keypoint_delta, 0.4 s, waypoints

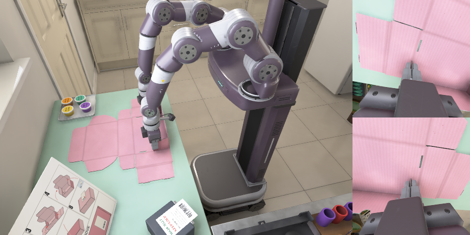R -160 792 894, 1 100 0, -49 1 87, 6. L -120 792 674, -1 100 0, -28 -1 96, 6. Base. Camera 833, -2 68 73, 100 3 0

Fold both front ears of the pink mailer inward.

R492499524490501486506501512 L500502500497500512503500489 B500500500
